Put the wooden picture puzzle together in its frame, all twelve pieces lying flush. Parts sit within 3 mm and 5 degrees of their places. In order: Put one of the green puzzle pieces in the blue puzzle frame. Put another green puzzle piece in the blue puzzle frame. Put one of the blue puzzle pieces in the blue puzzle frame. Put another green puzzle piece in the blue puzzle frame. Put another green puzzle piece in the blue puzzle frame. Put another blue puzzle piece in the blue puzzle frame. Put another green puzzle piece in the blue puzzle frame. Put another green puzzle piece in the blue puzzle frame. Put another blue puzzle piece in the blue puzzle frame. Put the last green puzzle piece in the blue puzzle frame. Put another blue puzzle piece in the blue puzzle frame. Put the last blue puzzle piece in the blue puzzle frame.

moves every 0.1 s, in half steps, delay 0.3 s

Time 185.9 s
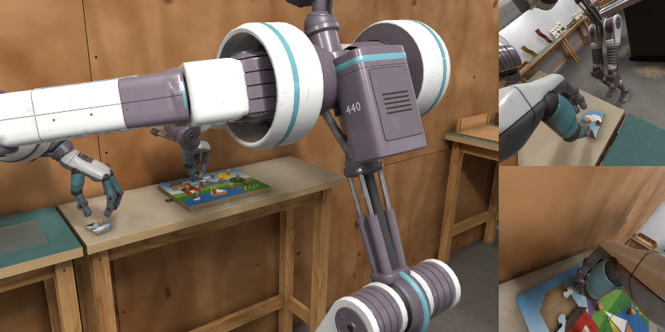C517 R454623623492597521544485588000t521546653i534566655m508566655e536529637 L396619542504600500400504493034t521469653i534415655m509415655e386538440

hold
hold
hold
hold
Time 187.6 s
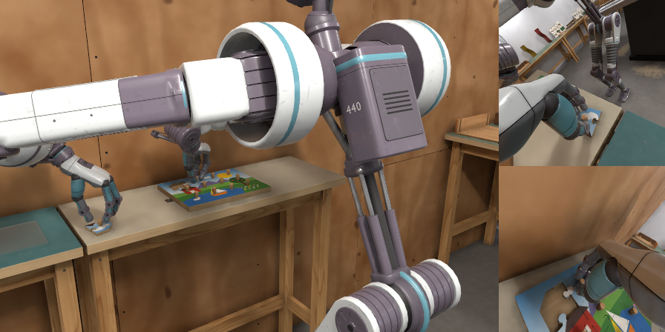C517 R454624623492597521544485588012t521543652i534574655m509578655e536530636 L395623541504600500400504493024t522465653i534420655m509420655e386539440

R499492497t500485502 Lt500496500i500505500m500505500
R500478500 L500500500t500496500i500505500m500505500
R502462501500498500500t500496501e507472504 Lt500495500i500505500m500506500
R510452507500494500500t500505500e519460508 Lt499495500i500506500m500506500e498494503
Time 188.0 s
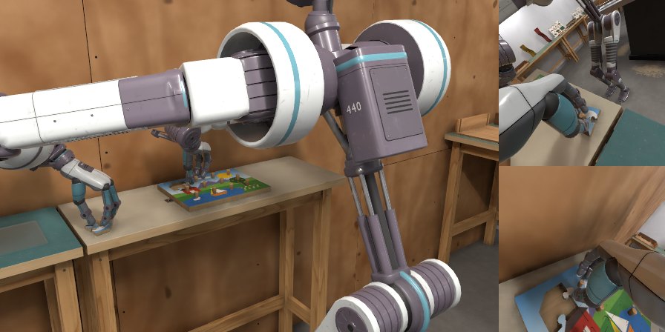C517 R454624623492598521544485589033t522531653i533584654m509585655e536530637 L395625541504600500400504493013t522460653i534427655m509427655e386540441

R524450514498488499500t500508500e539456517 Lt499495500i500505500m500505500
R557460534497472498500e590448534 Lt500497499i499501499m500501499
R590476549495456497500e636446546 L503498499t501494498i499501499m500502498
R607478560495448497500e668444544 L502470501
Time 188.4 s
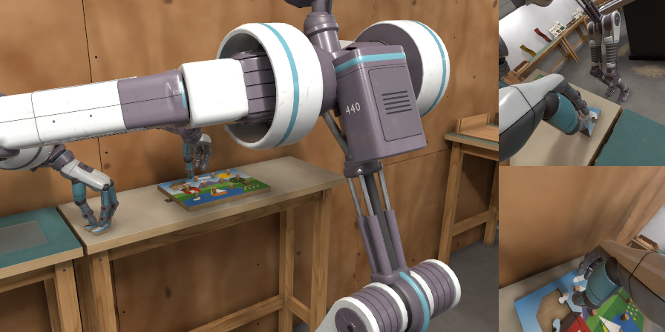C517 R455616624491598520541485590038t521526654i533585654m509585655e538525638 L395625541504600500400504493003t522456654i534432655m509433655e386540441

R611480560493446496500e688452533 L503446502t501495498i500502499
R608476558496446495500e694454517 L507434514499486502500
R605480556496446495500e699466502 L518446524497470501500
R602482557496446495500e700480485 L526466540500452500500
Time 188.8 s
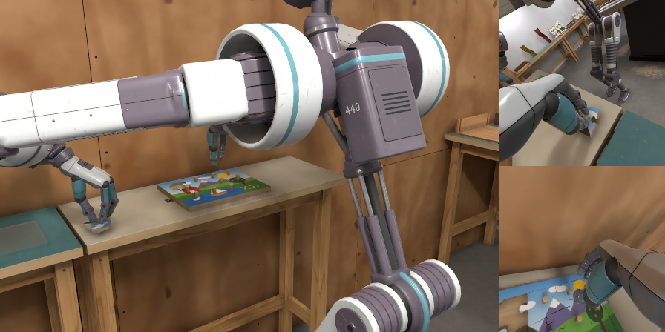C517 R474610634489598514510487599034t522531654i533585654m509585655e563514646 L395621542504600500400504493002t522455653i534432655m509433655e386539440

R601480558496448495500e699484470 L532484556503438499500
R605482559497446493500e694494455 L538500562501428498500
R608476561497444493500e689496437 L540498566500422500500e506494484
R607478560499446494500e668500430 L540500563502426501500
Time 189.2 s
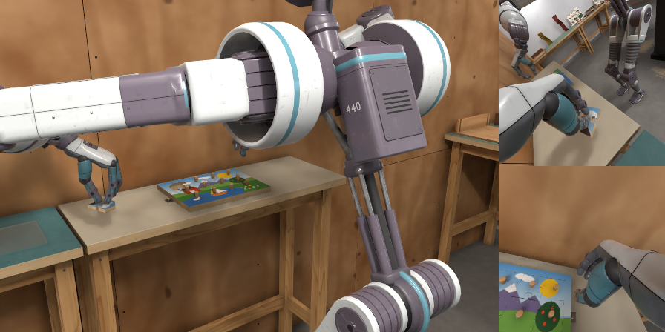C517 R493606644489599508475489596034t521531654i533585654m509585655e604505646 L398611547503600500404503473002t522455653i534432655m509433655e387535437

R596484555498452496500e634506434 L537504556504432501500
R585482550498458496500e602504441 L532500553504438501500
R575484546501462496500e583508448 L529500546503444499500
R567482543502464497500e572524454 L526498544504450501500
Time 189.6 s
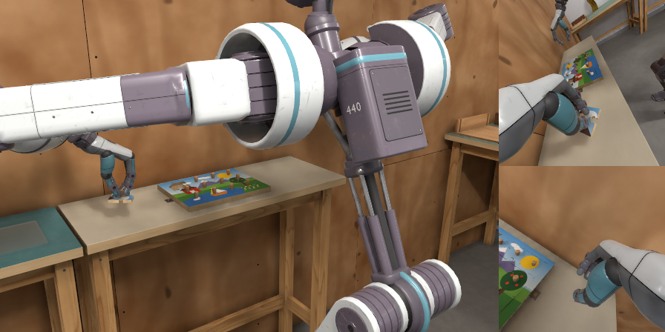C517 R518602657492600503435493576034t521531654i533585654m509585655e643504635 L408611562502600500436501423002t522455653i534432655m509433655e388535434

R568494539499466494500e565550461 L528508538502454501500
R559484537499470497500e551548467 L526496544503454502500e494510527
R549494531499476497500e535540477 L529504543502450501500
R539494524501478498500e527536482 L529504543502448501500
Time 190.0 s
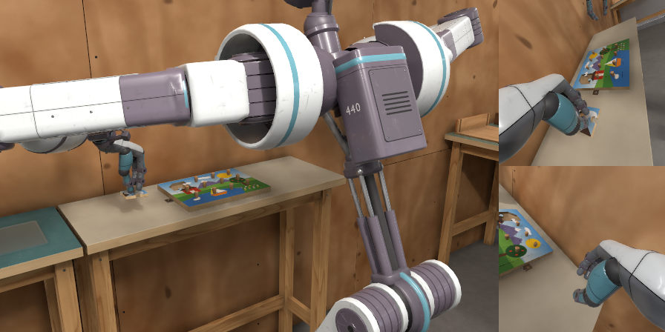C517 R532599664495600501418495557034t521531654i533585654m509585655e662508623 L413612570502600501468502405002t522455653i534432655m509433655e387535436

R528492519501482498500e521524487 L526500547501446503500
R516498508e509512494 L532502553501442503500
R505498503 L535500560501436503500
L539502565501428503500
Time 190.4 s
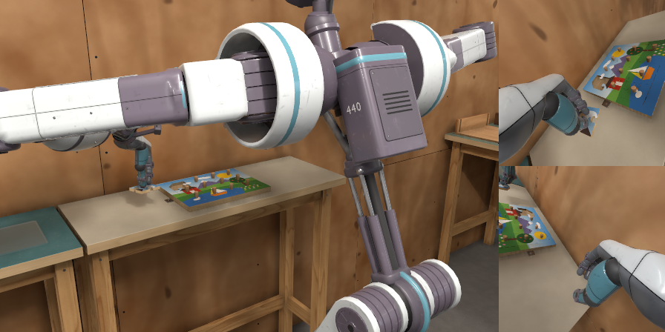C517 R544596671496600501408496538034t521531654i533585654m509585655e671517617 L419611581501600503508503400002t522455653i534432655m509433655e385538444

L541502568499422504500
L544502571499420504500e515544679
L545500573499420504500e529540686
L543500572498420503500e546540683
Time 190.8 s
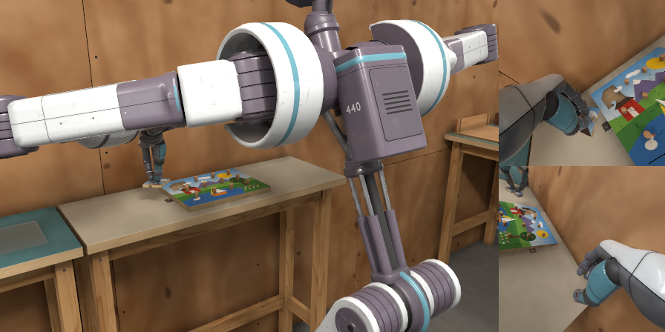C517 R545596672497600501407496536034t521531654i533585654m509585655e672518616 L427611593500600503554503416002t522455653i534432655m509433655e383545465

L542502567498424503500e555528669
R500500500 L532512548497444505500e545502629
L520524528497466505500e529488582
L508520513498484503500e514488541
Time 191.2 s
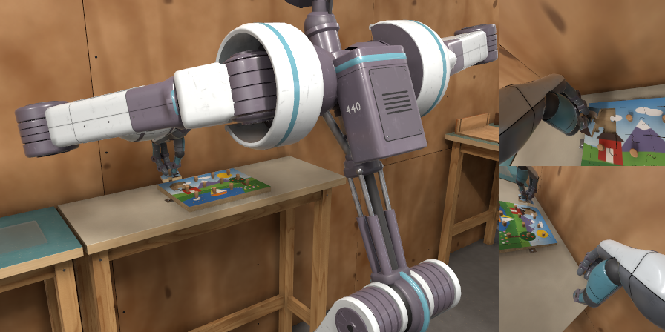C517 R545596672497600501407497536034t521531654i533585654m509585655e672518616 L436611608499600502592502460002t522455653i534432655m509433655e388554501

hold
hold
hold
hold
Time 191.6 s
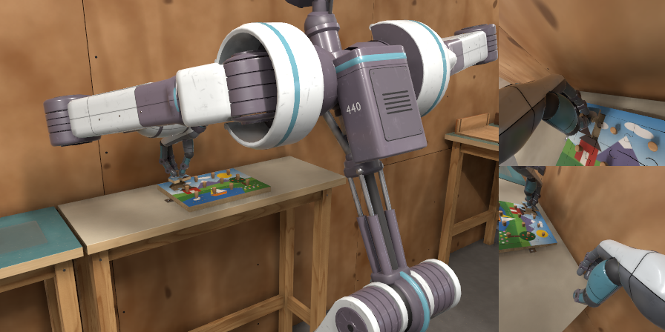C517 R545596672497600501407497536034t521531654i533585654m509585655e672518616 L439615614496600501598504482002t522455653i534432655m509433655e395553520

L500500500
hold
L500504500499504502500
L504516501499510504500
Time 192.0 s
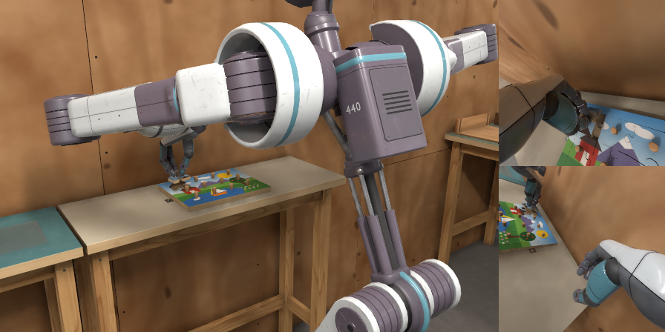C517 R545596672497600501407496536034t521531654i533585654m509585655e672518616 L439615613496600500598504482002t522455653i534432655m509433655e395553520

L506524502501510506500
L504524501
L502518501t500497499
L500510500
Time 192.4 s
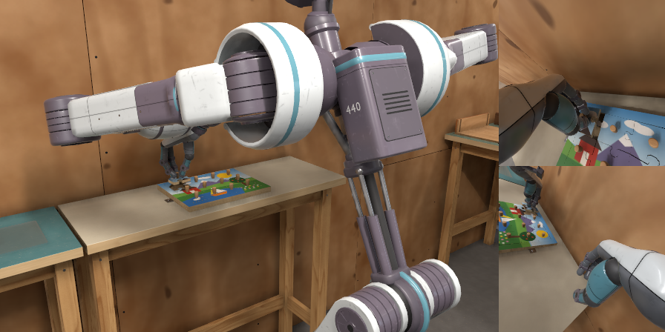C517 R545596672497600501407496536034t521531654i533585654m509585655e672518616 L440617613494600500597506477002t522455653i534432655m509433655e395553520

L500506500
L500504500
L500504500
hold
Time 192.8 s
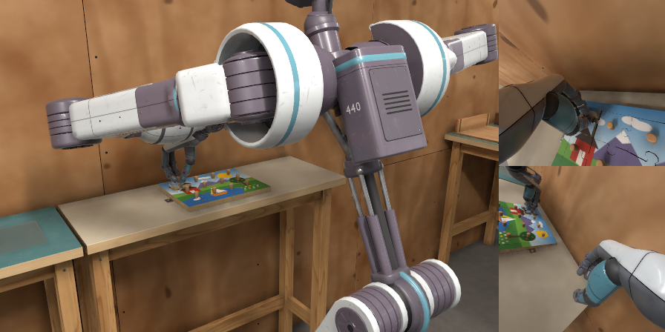C517 R545596672497600501407496536034t521531654i533585654m509585655e672518616 L440620614493600501597507476002t522455653i534432655m509433655e396555520

hold
L501502498
hold
L502502501500502500500
hold
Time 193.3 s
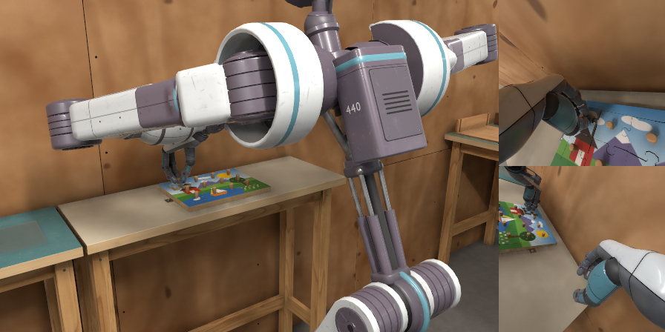C517 R545596672497600501407496536034t521531654i533585654m509585655e672518616 L440621614493600501597507476002t522455653i534432655m509433655e396556520

L499500502
L497502501
L498506499
L501506498
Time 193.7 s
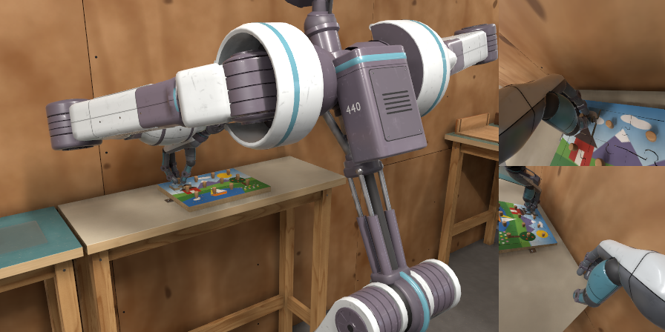C517 R545596672497600501407496536034t521531654i533585654m509585655e672518616 L440621614493600501597507476002t522455653i534432655m509433655e396556520

hold
hold
hold
L499504502500498500500
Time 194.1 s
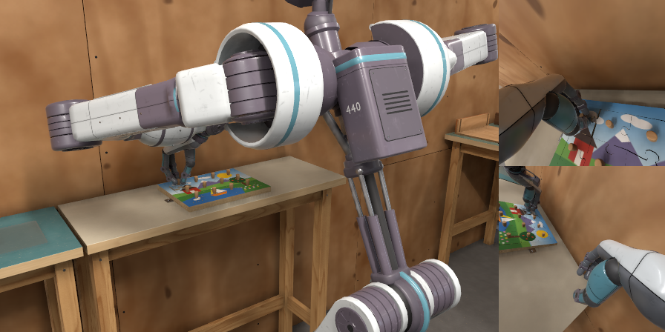C517 R545596672497600501407496536034t521531654i533585654m509585655e672518616 L440622614493600501597507476002t522455653i534432655m509433655e396556520

L499506502
L498506499500498500500
L498506499
hold
hold
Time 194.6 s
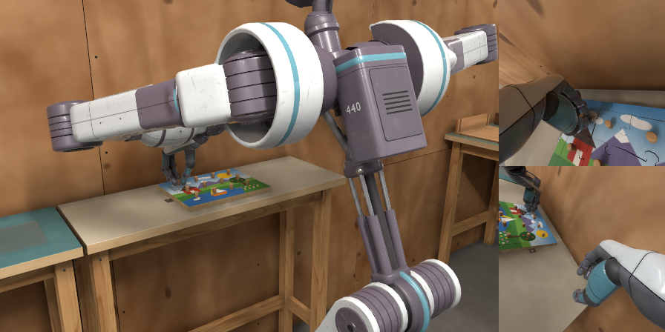C517 R545596672497600501407496536034t521531654i533585654m509585655e672518616 L440623614493600501597507476002t522455653i534432655m509433655e396557520

hold
Lt500497499
Lt500499500i500501500m500501500
Lt500501500i500499500m500499500
hold
Lt500501500i500499500m500498500
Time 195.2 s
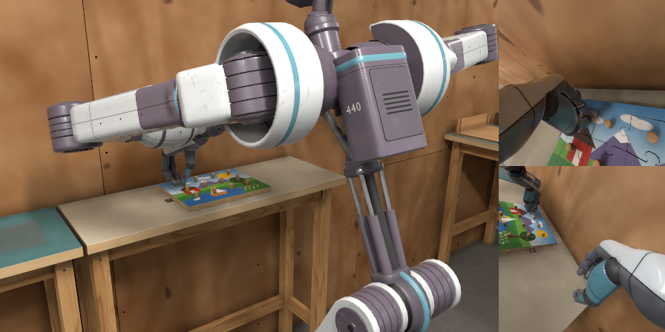C517 R545596672497600501407496536034t521531654i533585654m509585655e672518616 L440623614493600501597507477003t522456653i534432655m509433654e396557520

Lt500502500i500499500
Lt500504500i500496500m500496500
Lt500509500i500491500m500490500
Lt499514500i500489500m500488500
Lt499518500i500488500m500488500
Lt499517500
Lt500513501
Lt500508501
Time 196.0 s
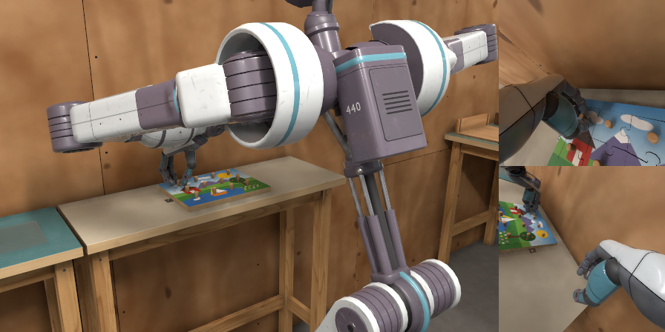C517 R545596672497600501407496536034t521531654i533585654m509585655e672518616 L439623614493600501597507477015t522460652i534425655m509425654e396557520

hold
Lt500502501
Lt500501501
Lt500500501
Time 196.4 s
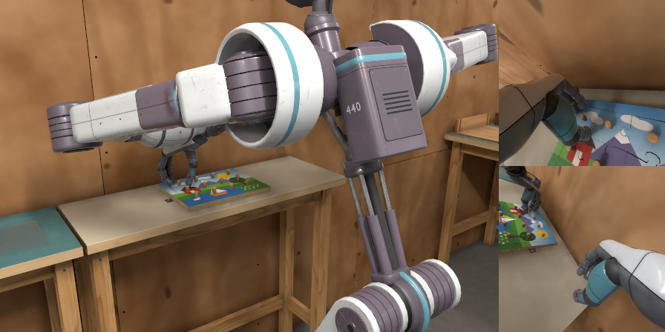C517 R545596672497600501407496536034t521531654i533585654m509585655e672518616 L439623614494600501597507477041t521476652i534415655m509415654e396557520

L500498500t500499501e499492504
L500488500t500499501e499488504
L502474501t500498500e498484503
L500460500t500495499
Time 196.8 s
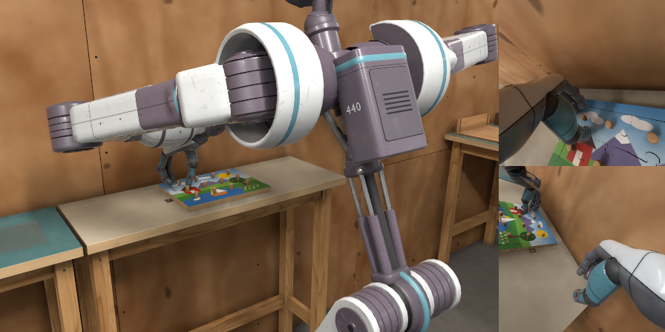C517 R545596672497600501407496536034t521531654i533585654m509585655e672518616 L440623614494600501597506477041t521476653i534415655m509415654e396557520

L493452493500506500500t500495499
L482450483500518500500t500496500e474458463
L461456462498540499500e454436411
L443462442499558497500e444434358
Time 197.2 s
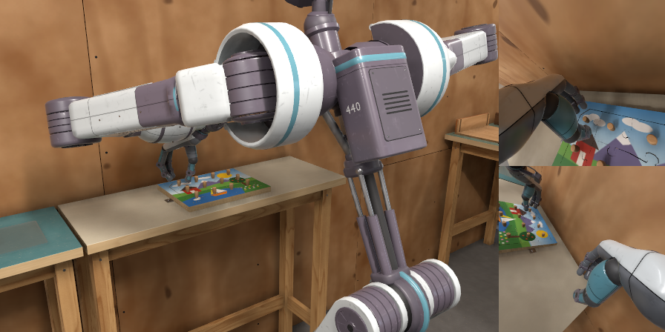C517 R545596672497600501407496536034t521531654i533585654m509585655e672518616 L440619614493600501597507477039t521474654i534415655m509415654e396554520

L433462431501568496500t500499500e448444323
L434466429501570496500e462456313
L435464432501570496500e479460312
L435466432501570496500e496464316
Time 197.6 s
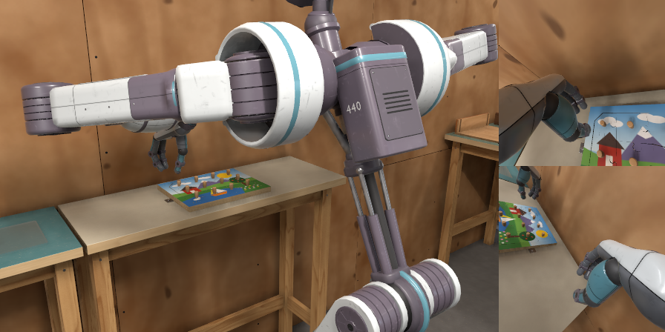C517 R545596672496600501407496536034t521531654i533585654m509585655e672518616 L432608607494600502587506452034t522470653i534415655m509415654e387543503

L435466435501568496500e510470335
L439468440501560496500e517474364
L444470448501556496500
L450476452501552496500
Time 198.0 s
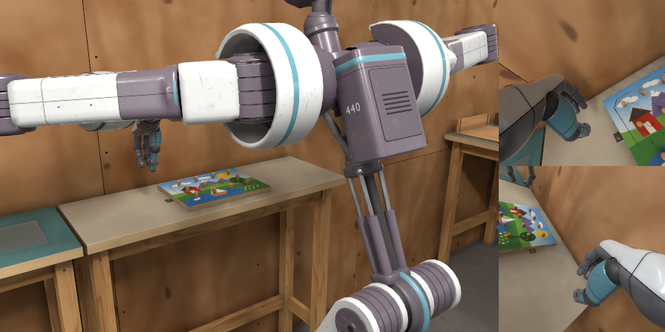C517 R545596672496600501407496536034t521531654i533585654m509585655e672519616 L419601592496600503552504415034t522469653i534415655m509415654e382534465

L453478459499544497500
L467482470499532497500
L483492486
L495500497501504498500
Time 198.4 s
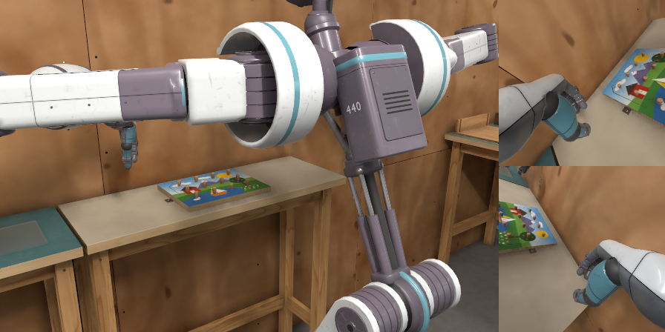C517 R545596672496600501407496536034t521531654i533585654m509585655e672518616 L409596582498600503517503401034t522469653i534415655m509415654e385529441

hold
hold
L500500500
hold
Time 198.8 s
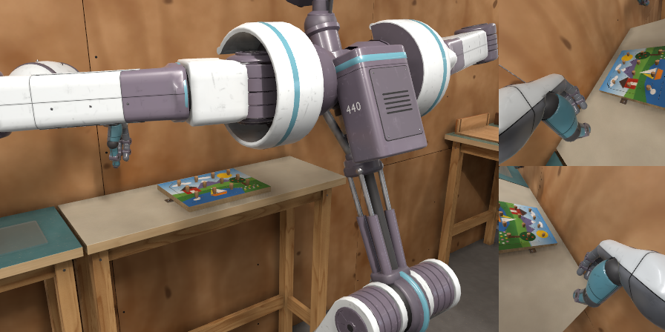C517 R545596672497600501407496536034t521531654i533585654m509585655e672518616 L403593576500600504498504400034t522469653i534415655m509415654e387529436

hold
hold
hold
hold
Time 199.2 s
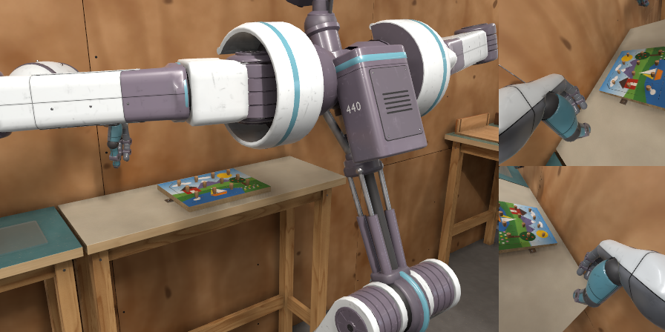C517 R545596672497600501407496536034t521531654i533585654m509585655e672518616 L403593577500600504498504400034t522469653i534415655m509415654e387529436

hold
hold
hold
